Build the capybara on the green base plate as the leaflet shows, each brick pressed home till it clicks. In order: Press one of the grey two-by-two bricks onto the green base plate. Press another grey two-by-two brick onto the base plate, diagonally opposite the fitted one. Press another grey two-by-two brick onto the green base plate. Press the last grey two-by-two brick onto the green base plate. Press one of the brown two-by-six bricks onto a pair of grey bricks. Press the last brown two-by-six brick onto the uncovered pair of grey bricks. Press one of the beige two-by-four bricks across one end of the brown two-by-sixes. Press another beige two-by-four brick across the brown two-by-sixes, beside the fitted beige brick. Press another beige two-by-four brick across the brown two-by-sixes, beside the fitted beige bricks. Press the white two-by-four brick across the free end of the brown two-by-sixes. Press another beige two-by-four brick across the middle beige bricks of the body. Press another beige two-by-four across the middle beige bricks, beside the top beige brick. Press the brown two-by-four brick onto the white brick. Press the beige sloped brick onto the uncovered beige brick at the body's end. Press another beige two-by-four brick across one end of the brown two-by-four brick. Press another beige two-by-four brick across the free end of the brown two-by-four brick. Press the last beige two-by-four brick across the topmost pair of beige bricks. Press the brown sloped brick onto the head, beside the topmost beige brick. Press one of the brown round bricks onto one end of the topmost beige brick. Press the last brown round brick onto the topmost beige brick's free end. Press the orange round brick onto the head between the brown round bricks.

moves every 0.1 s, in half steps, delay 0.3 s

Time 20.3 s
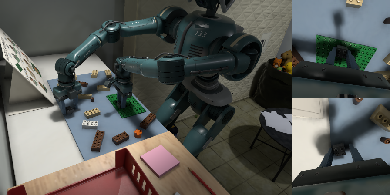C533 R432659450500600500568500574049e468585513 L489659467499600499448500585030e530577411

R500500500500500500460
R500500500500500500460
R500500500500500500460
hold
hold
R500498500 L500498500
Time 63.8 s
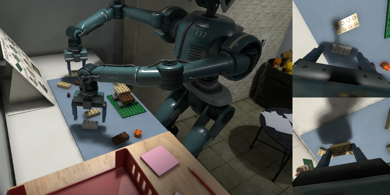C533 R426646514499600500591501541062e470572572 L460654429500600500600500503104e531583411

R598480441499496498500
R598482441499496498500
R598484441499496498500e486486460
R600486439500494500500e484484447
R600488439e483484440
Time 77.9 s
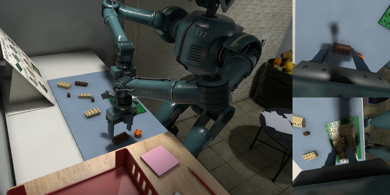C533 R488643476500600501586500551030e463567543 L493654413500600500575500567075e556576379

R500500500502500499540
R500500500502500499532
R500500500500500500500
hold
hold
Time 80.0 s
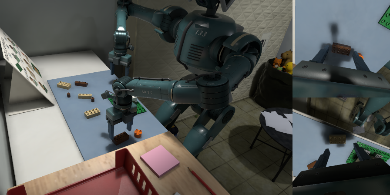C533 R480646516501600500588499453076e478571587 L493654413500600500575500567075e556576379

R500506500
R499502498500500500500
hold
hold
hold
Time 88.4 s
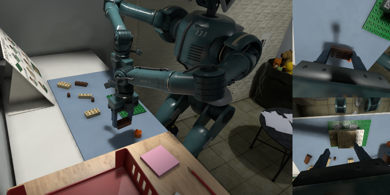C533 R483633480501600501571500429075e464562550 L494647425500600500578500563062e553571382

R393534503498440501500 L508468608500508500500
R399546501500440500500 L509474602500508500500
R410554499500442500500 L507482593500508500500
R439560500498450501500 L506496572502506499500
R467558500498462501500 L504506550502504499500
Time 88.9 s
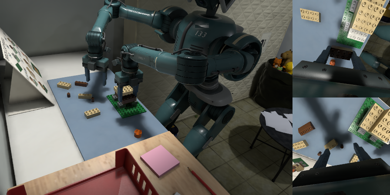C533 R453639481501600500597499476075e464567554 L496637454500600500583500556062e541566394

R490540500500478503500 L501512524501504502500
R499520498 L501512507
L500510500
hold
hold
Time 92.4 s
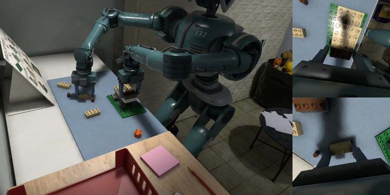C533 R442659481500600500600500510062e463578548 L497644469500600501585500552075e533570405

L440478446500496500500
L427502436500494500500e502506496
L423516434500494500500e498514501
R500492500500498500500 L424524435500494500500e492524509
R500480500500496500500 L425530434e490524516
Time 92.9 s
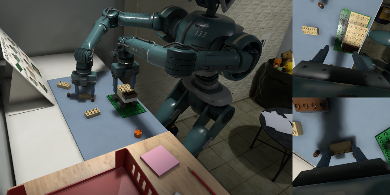C533 R442659481500600500600500510062e463578548 L489634462500600501584500554075e535567403

R511462501500490500500 L432534439498496501500
R531446507500484500500 L442538449498494501500
R556434510500478500500e505458529 L457536465498494501500
R582438514502476499500 L478532482498496501500
R602444517502476499500 L492522493498498501500
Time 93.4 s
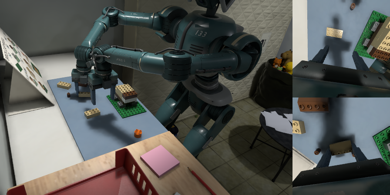C533 R443655481500600500599500514062e463576549 L469641444501600501581499558075e532572406

R610448518499476498500
R606458518500476497500 L498502501
R598468517502478499500
R582482514502480499500
R561498510502482499500
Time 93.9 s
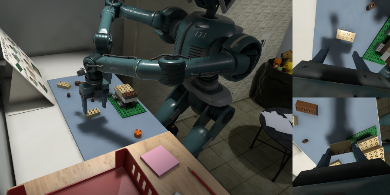C533 R462640484500600500594501533062e465567558 L463648439501600500579500561075e531578410

R537510504500488497500
R516514500499494498500
R504510499
hold
R500502500
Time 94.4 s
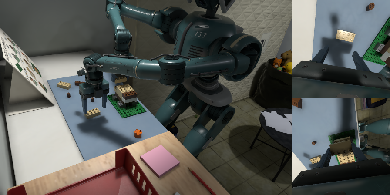C533 R485635488500600500586500551062e466566559 L463648439500600500579500561075e531578410

hold
hold
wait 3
R502512499
R504524499503500500500e496502482
R504524499
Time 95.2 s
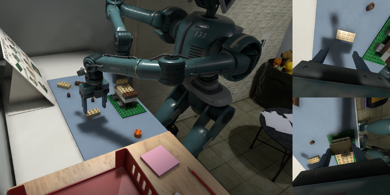C533 R485637488501600500586500551062e466567559 L463648439500600500579500561075e531578410

R503518498
R502516499
R500514500
R500514500
R500520500
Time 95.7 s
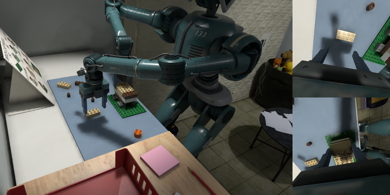C533 R486642487500600501586499551062e465567557 L463648439500600500579500561075e531578410

R500524500
R500524500
R500512500
R500504500
R500502500
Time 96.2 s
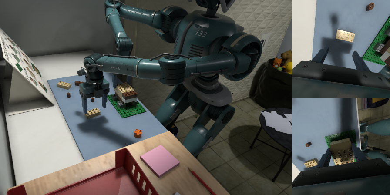C533 R486643487500600501586500551062e465569556 L463647439500600500579500561075e530578410

hold
hold
hold
R500500500500500500513
hold
hold
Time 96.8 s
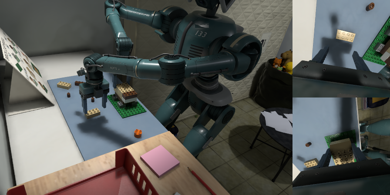C533 R486643487500600501586500551062e465569556 L463648439500600500579500561075e531578410

hold
R500498500
R500488500 L496498508
R497472500500502500500 L491496515
R478458504500508500500 L490500520
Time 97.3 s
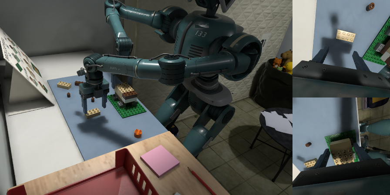C533 R486643487500600501586500551075e465569556 L463648439500600500579500561075e531578410

R451454508500516500500 L488506520
R414470514500524500500 L488510520
R388494519500530500500 L489510519
R378510522500534500500e507504525 L489512519
R376520524500534500500e503504510 L489514519501498502500
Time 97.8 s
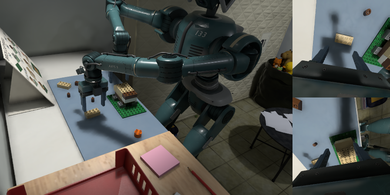C533 R481635488500600501589500546075e466566560 L461648442500600500579500561075e529578414

R375526522498534501500 L493518513
R376532521500532503500 L495520507500500500500
R376534521501532502500 L498518504
R378534519501534502500 L498514501
R382534519500534503500
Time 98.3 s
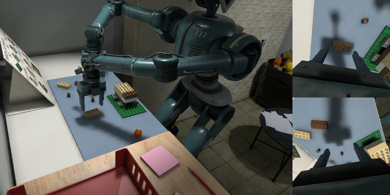C533 R449637494501600500599499517075e467567565 L458651447500600500579500562075e527581420

R396536516500532503500 L500502500
R420538512501528502500
R445538508501520502500
R472528504500512503500
R493518501498504501500
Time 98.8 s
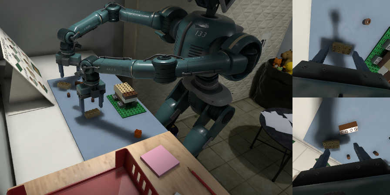C533 R417646499501600500599499486075e464574555 L458654448500600500579500561075e527583422

hold
hold
hold
hold
hold
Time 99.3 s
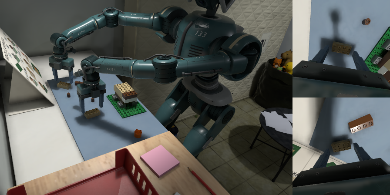C533 R410652501500600500597500476075e463578550 L458654448500600500579500561075e527583422

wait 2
L500516500
L500530500
L501532502
L501526502
L500514500
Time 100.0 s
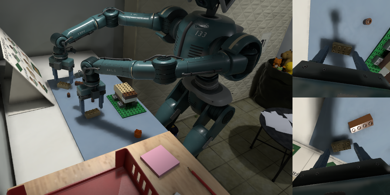C533 R410652501500600500597500476075e463578550 L458656448500600500579500561075e527584422

hold
hold
L500500500500500500460
L500500500500500500460
L500500500500500500460
L500500500500500500460
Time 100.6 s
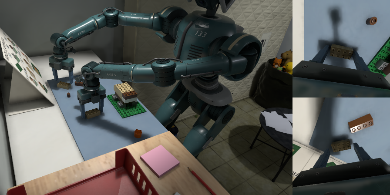C533 R410652501500600500597500476075e463578550 L458661448500600500579500561075e527587424

L500500500500500500490
L500500500500500500490
L500498500500498500490
L500486500500492500500
L503470500500484500500e499478488
L512448506500464500500e503458475
R500500500 L525430513502444499500e506446465
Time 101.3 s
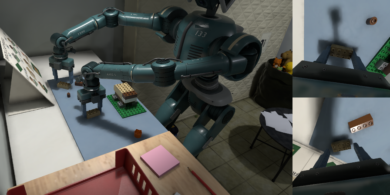C533 R410652501500600500597500476075e463578550 L458661448500600500579500562062e527587423

L549428523502434499500
L567436534502432499500
L579446539499434498500
L585452543500434497500e518456465
L587458546502432499500e517454474
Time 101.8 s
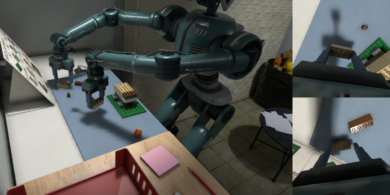C533 R410652500500600499597500476075e463577549 L464646451500600500550500587062e528576415

L587462546502432499500e517458479
L586468545502432499500e513462487
L582478543500434497500
L566492535500444497500
L544506524500458500500
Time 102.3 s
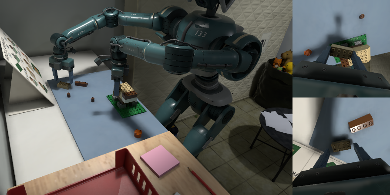C533 R410652501500600500597500476075e463578550 L486634462499600500490500600062e534564406

L521514511500476500500
L508514504
L501508502
hold
hold
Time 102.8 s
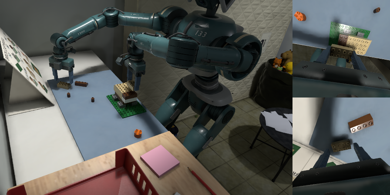C533 R410652501500600500597500476075e463578550 L501632470500600500449500586062e535560405

hold
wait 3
R500516500 L500514500
R499530498 L500524500498498501500
R500534500 L498526501
R502524499 L501518502
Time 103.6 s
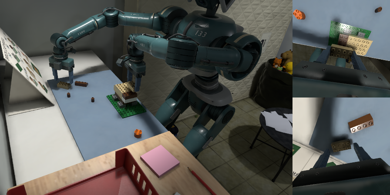C533 R410653501500600500597500476075e463578550 L501633470500600500448500586062e535560405

R502514499 L501514502
L500514500
L500516500
L499520498
L499524498
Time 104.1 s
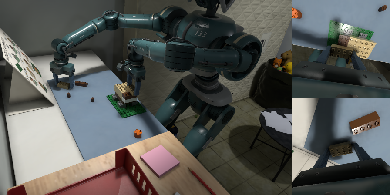C533 R410659500500600500597500476075e463581548 L501639470500600499448500585062e534563406

L499522498
L499514498
L499504498
L499502498
hold
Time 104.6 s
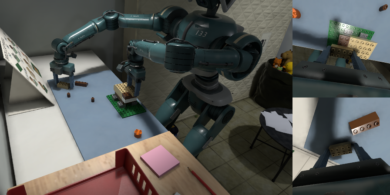C533 R410659500500600500597500476075e463581548 L501640470499600500448500585062e533564406

hold
hold
R500500500500500500460 L499502498500500500513
R500502500500500500460
R500502500500500500460
R500500500500500500460
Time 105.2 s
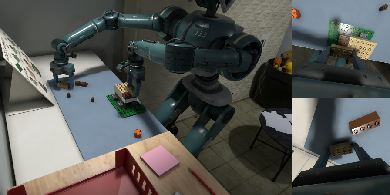C533 R410659500500600500597500476075e463581548 L501640470500600500448500585062e533564406

R500498500500500500490 L500498500
R500486500500502500490 L500486500e501486502
R503472498500506500490 L503470498e504478499
R523456490500514500500 L513452487e514470486
R546446481500520500500 L523442471500502500500
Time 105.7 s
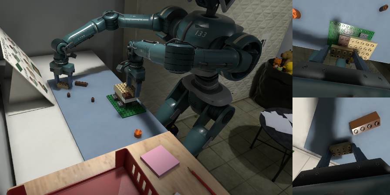C533 R410659500500600500597500476062e463581548 L501640470500600500448500585075e533564406

R569446471500524500500 L543456448500504500500
R586454463500524500500e507460528 L558484429
R596462460500524500500 L565508421499504498500
R598466459502524499500 L565522421
R598470459500524497500 L564528422502504499500e573510435
